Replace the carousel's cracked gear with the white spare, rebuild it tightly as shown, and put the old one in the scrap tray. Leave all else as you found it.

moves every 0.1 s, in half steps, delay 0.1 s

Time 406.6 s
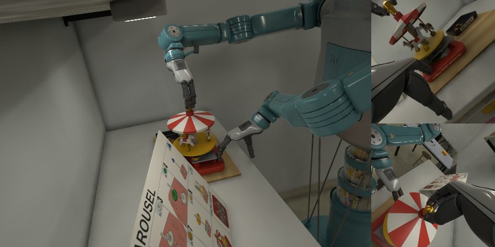C527 R493577437500600499518499402020t514529625i525563626m506564626e546534494 L528629430484599498598517514096t515512623i524394624m507394625e564561365

R500500503500582500500t502510497i499496499m500497499
R500500500499586501500i499494499m500496499
R499500499499586501500t502510497i499492498m500495498
R499500499497586500500
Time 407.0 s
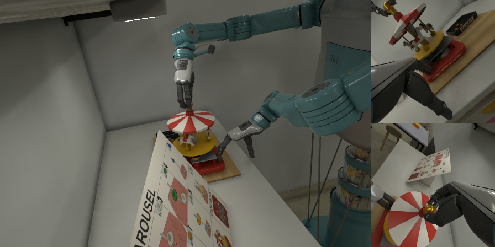C527 R493577438500600501472500404019t515531624i524565625m506565625e550534510 L528629430484599497598517514096t515512623i524394624m506394626e564561365

R500500500497588500500 Lm500504500
R500500500499592499500
R499500499500600500500
R499500499500610500500
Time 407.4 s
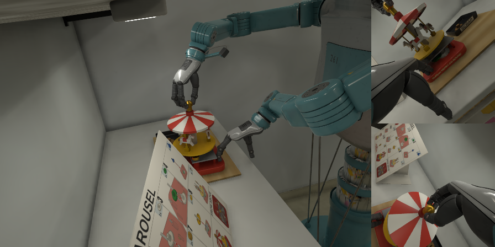C527 R493577438499600500420499439019t515530624i524564625m506564624e551531514 L528629430484599497598517514096t515512623i524394624m506394625e564561365

R499500499500614500500e479492424
R496500499500616500500
R496500499501616501500
R497500500501604501500
